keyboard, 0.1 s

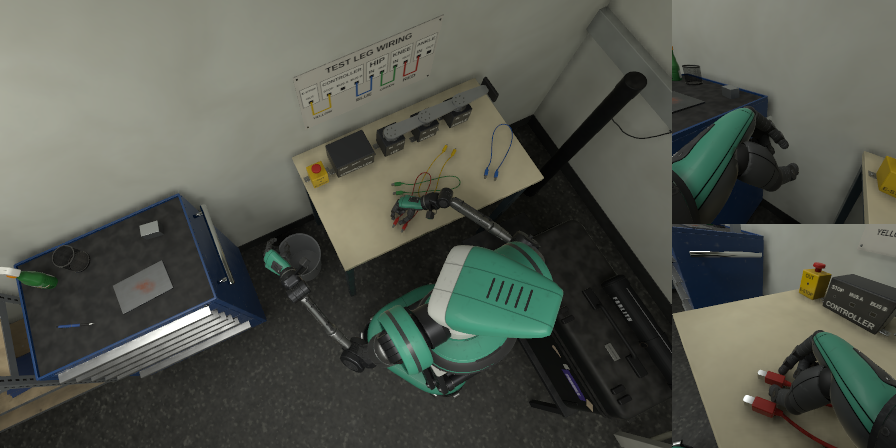R 148 1604 549, -36 85 -37, -85 -14 51, 8, tips 18 30 124, 15 63 126, 6 44 74, -10 40 66, -22 39 60. L -286 1421 407, 2 63 77, 91 31 -28, 12, tips 15 -28 125, 15 -66 125, 6 -44 74, -10 -40 66, -22 -39 59. Base. Camera 1620, -6 95 32, 100 6 0

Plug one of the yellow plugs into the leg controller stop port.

R> x5 thumb 0 1 0 index 0 -2 0
